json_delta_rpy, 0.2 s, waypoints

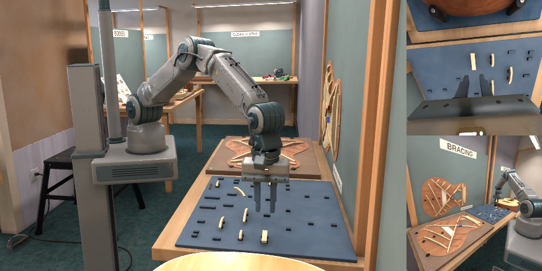R 369 -566 87, 1 2 -100, -95 32 0, 24. Base. Camera 134 -1399 482, 10 97 -24, 99 -11 -3

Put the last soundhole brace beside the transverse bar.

{"arm": {"position": {"x": -0.1, "y": -0.1, "z": -0.1}, "rotation": {"roll": 0.0, "pitch": 0.0, "yaw": 0.5}}}
